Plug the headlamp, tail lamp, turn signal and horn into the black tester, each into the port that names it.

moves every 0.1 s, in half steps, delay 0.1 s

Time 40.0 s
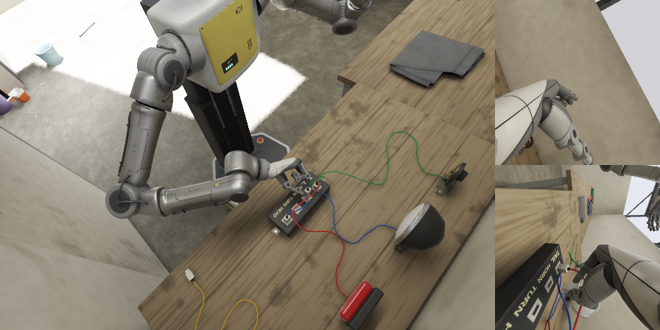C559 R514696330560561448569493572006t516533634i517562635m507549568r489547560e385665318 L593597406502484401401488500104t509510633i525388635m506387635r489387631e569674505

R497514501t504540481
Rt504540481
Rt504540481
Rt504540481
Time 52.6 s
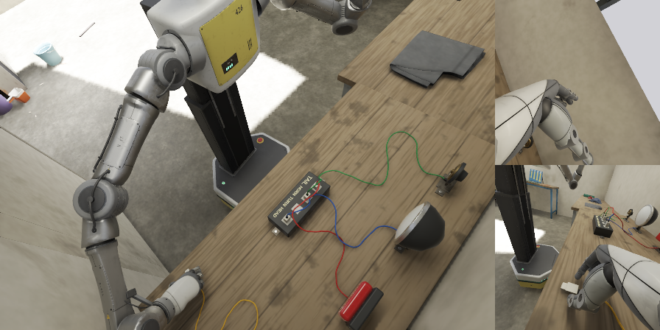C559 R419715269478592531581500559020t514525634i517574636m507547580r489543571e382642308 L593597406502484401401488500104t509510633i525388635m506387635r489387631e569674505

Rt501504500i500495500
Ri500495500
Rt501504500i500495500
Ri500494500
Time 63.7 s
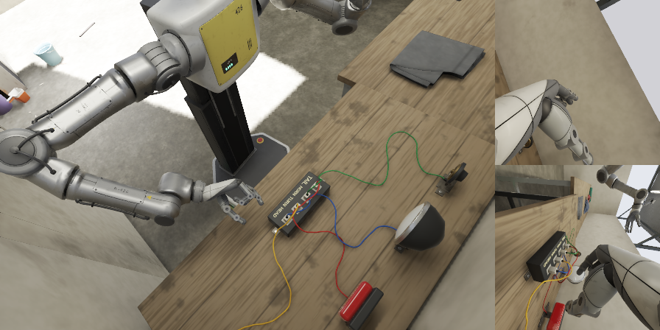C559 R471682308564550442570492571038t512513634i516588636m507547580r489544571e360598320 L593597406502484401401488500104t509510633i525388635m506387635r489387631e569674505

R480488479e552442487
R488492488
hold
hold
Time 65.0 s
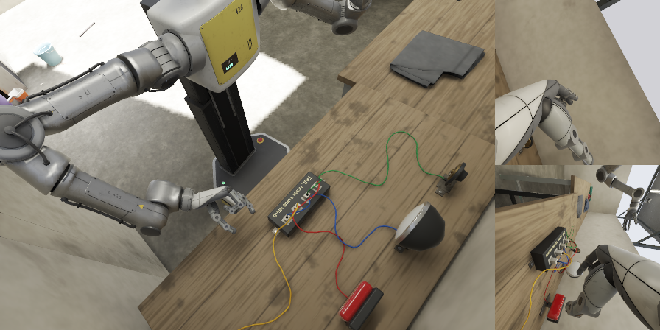C559 R467680303564549441571492570038t512513634i516588636m507547580r489544571e372582317 L593597406502484401401488500104t509510633i525388635m506387635r489387631e569674505

done
